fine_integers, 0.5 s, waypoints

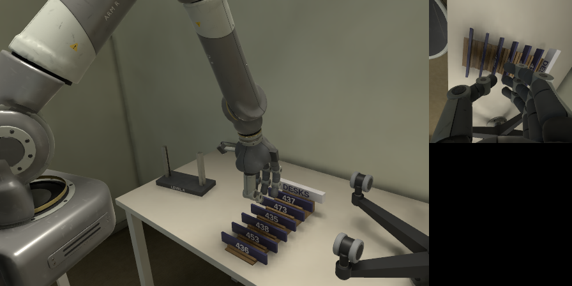R 563 -200 162, 23 -4 -97, 97 -8 23, 10, tips 0 -19 174, 30 14 177, 0 14 177, -30 14 177. Base. Camera -210 -495 652, 81 45 -38, 45 -89 -8
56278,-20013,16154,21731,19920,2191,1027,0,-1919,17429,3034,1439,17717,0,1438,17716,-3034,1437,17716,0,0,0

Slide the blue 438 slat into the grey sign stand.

56954,-19448,9581,23418,17492,2328,1465,0,-2019,17629,3034,1756,17762,0,1755,17762,-3034,1754,17761,17,0,2
